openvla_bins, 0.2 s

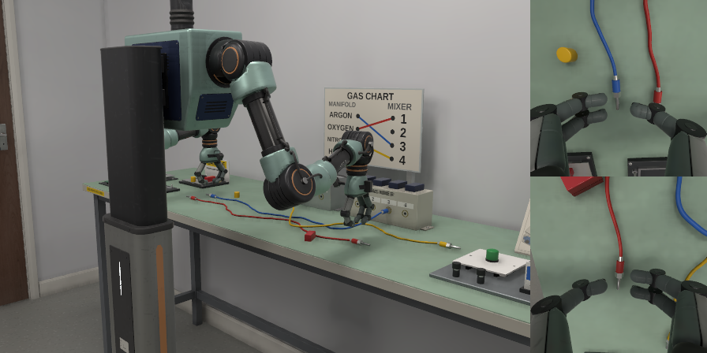R 258 138 1575, 2 98 18, 64 -15 75, 28, tips 0 -23 129, 12 22 130, -12 22 131. L -214 29 2198, 1 98 18, -81 12 -58, 28, tips 0 23 129, 12 -22 130, -12 -22 131. Base. Camera 478, -1 -98 -18

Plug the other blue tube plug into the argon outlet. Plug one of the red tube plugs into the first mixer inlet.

128 130 128 128 128 128 56 128 128 128 128 128 128 128 128 128 128 130 129 128 128 128 56 128 128 128 128 128 128 128 128 128 128 128 128
